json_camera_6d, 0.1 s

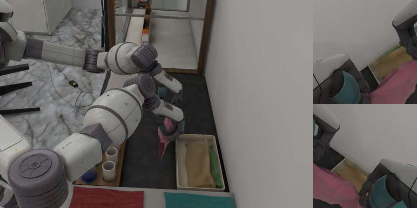R 47 117 1159, -5 81 58, 100 1 6, 0, tips 22 50 152, 30 67 155, 6 63 153. L 55 14 1303, -5 82 58, -99 -9 4, 0, tips 21 -44 154, 28 -63 155, 6 -61 154. Base. Camera 927, 5 -81 -58
{"right": {"position": [0.047, 0.117, 1.159], "rotation": [-0.046, -0.584, 0.811, 0.998, 0.010, 0.063], "gripper": 0.000, "thumb": [0.022, 0.050, 0.152], "index": [0.030, 0.067, 0.155], "middle": [0.006, 0.063, 0.153]}, "left": {"position": [0.055, 0.014, 1.303], "rotation": [-0.087, 0.571, -0.816, -0.995, -0.091, 0.043], "gripper": 0.000, "thumb": [0.021, -0.044, 0.154], "index": [0.028, -0.063, 0.155], "middle": [0.006, -0.061, 0.154]}, "base": [0.000, 0.000, 0.000]}

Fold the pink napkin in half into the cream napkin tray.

{"right": {"position": [0.045, 0.137, 1.137], "rotation": [-0.045, -0.584, 0.811, 0.998, 0.011, 0.064], "gripper": 0.000, "thumb": [0.025, 0.072, 0.143], "index": [0.029, 0.050, 0.147], "middle": [0.007, 0.057, 0.150]}, "left": {"position": [0.052, 0.033, 1.281], "rotation": [-0.087, 0.572, -0.816, -0.995, -0.090, 0.044], "gripper": 0.000, "thumb": [0.025, -0.074, 0.142], "index": [0.029, -0.043, 0.146], "middle": [0.006, -0.051, 0.149]}, "base": [0.000, 0.000, 0.000]}
